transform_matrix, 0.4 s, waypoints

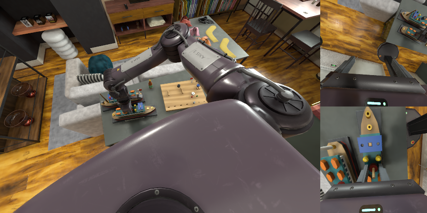R 449 -13 101, -1 0 -100, -93 36 1, 29. L 348 385 499, 0 0 -100, 0 -100 0, 110. Base. Head -31 65. Camera 108 -30 739, 36 -23 -90, -52 -85 0
right matrix: -0.356 -0.934 -0.012 0.449 -0.934 0.356 -0.003 -0.013 0.007 0.010 -1.000 0.101; gripper: 0.029
left matrix: 1.000 0.000 -0.002 0.348 0.000 -1.000 -0.002 0.385 -0.002 0.002 -1.000 0.499; gripper: 0.110
base: 0.000 0.000 0.000
head: -0.548 1.127

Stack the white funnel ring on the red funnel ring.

right matrix: -0.348 -0.937 -0.012 0.445 -0.937 0.348 -0.003 -0.035 0.007 0.010 -1.000 0.170; gripper: 0.035
left matrix: 1.000 0.000 -0.001 0.348 0.000 -1.000 -0.001 0.384 -0.001 0.001 -1.000 0.499
